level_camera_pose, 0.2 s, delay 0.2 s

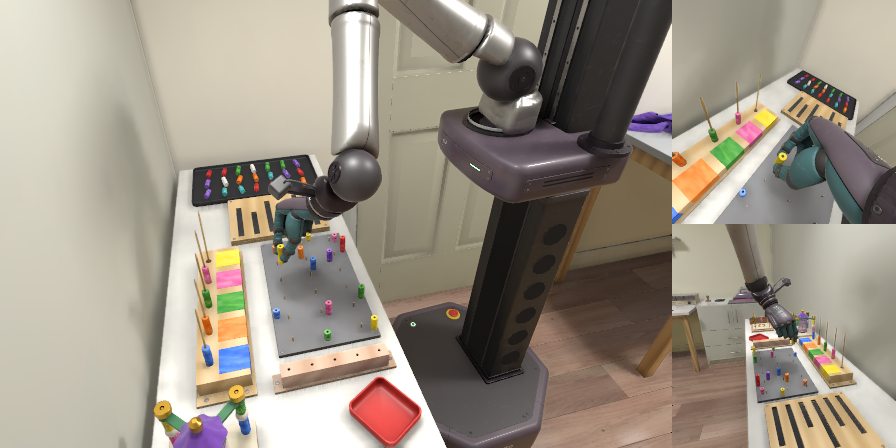R -105 503 608, -30 94 -16, -48 0 88, 1, tips 15 34 124, 17 57 126, 7 44 65, -10 41 59, -22 41 52. Base. Camera 611, -1 59 81, 100 1 0
R474626402470594484452500588001t500500500i500500500m500500500r500500500l500500500 B500500500

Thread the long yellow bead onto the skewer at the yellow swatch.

R452613413470594483452500588000t500508498i501491497m500501499l501500500
